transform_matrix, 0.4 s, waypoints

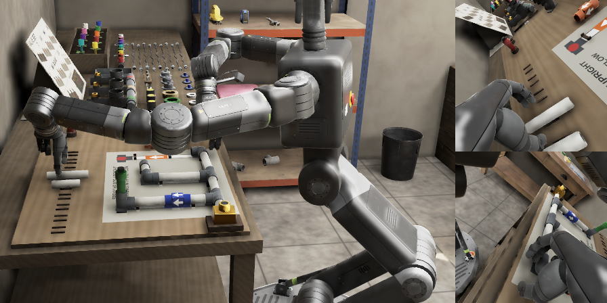R 292 95 904, 0 0 -100, -42 91 0, 42, tips 15 18 124, 24 75 125, 6 76 125, -10 40 66, -21 39 60. L 609 409 913, 0 0 -100, -43 90 0, 55, tips 15 -12 124, 24 -82 125, 7 -82 125, -10 -40 66, -22 -39 59. Base. Camera -215 1700 1571, 26 -89 -38, -96 -29 2
right matrix: -0.907 -0.422 -0.003 0.292 -0.422 0.907 -0.002 0.095 0.004 0.000 -1.000 0.904; gripper: 0.042; thumb: 0.015 0.018 0.124; index: 0.024 0.075 0.125; middle: 0.006 0.076 0.125; ring: -0.010 0.040 0.066; little: -0.021 0.039 0.060
left matrix: -0.903 -0.429 0.001 0.609 -0.429 0.903 -0.003 0.409 0.000 -0.004 -1.000 0.913; gripper: 0.055; thumb: 0.015 -0.012 0.124; index: 0.024 -0.082 0.125; middle: 0.007 -0.082 0.125; ring: -0.010 -0.040 0.066; little: -0.022 -0.039 0.059
base: 0.000 0.000 0.000

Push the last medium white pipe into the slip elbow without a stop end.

right matrix: -0.906 -0.423 -0.003 0.292 -0.423 0.906 0.000 0.095 0.002 0.001 -1.000 0.897; little: -0.021 0.039 0.059
left matrix: -0.898 -0.440 -0.004 0.609 -0.440 0.898 -0.007 0.409 0.006 -0.005 -1.000 0.913; thumb: 0.015 -0.011 0.124; index: 0.024 -0.081 0.125; middle: 0.007 -0.081 0.126; ring: -0.010 -0.042 0.065
base: 0.000 0.000 -0.001
